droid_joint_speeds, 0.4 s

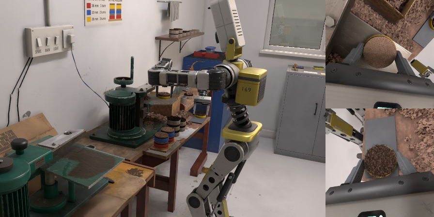R joints 5 67 -23 94 106 -80 79, 315 -318 808, -18 62 -76, 96 27 0, 75. L joints 85 10 -85 86 82 -79 13, 463 -65 965, 12 -23 -97, -89 -46 0, 75. Torso joints 418. Base. Camera -474 1751 1518, 44 -85 -30, -88 -47 5

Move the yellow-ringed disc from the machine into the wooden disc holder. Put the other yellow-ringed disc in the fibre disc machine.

[0.00, 0.07, 0.04, 0.10, 0.06, -0.02, 0.08, 0.38, 0.04, 0.05, 0.05, 0.07, 0.05, -0.06, -0.03, 0.38, 0.000, 0.000, 0.000, 0.000]
